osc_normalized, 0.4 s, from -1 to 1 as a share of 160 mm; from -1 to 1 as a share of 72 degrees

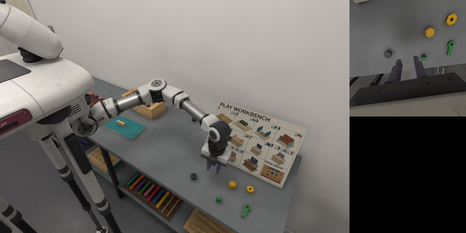R 472 -528 947, -1 1 -100, 7 -100 -1, 31. Base. Camera -51 -714 1651, 64 47 -61, 58 -81 -3

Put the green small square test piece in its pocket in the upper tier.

[-0.260, -0.337, -0.363, -0.003, -0.004, -0.121, 0.43, 0.000, 0.000, 0.000]
